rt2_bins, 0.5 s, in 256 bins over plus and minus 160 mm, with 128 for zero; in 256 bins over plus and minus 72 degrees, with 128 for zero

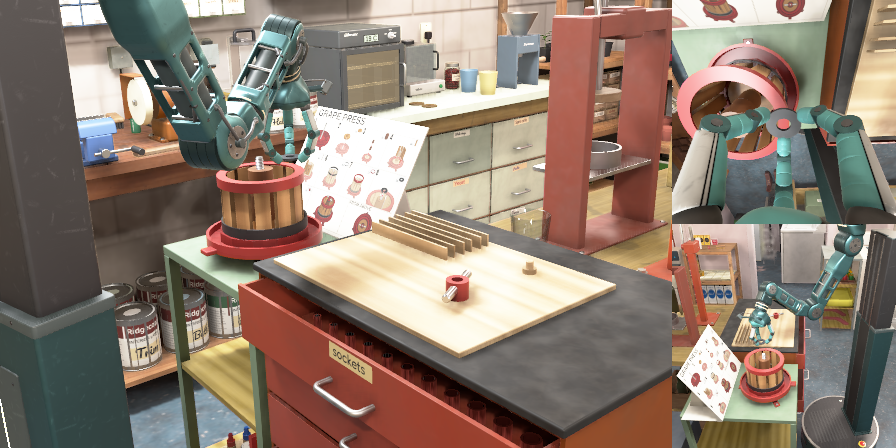R 514 125 147, 0 0 -100, -73 -68 0, 37, tips 0 -27 152, 23 13 152, -23 13 152. Base. Camera -541 -871 481, 73 61 -32, 63 -77 -4

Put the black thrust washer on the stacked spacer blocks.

0 127 189 131 128 128 146 217 128 128 128 128 128 128 128 128 128 128 128 128
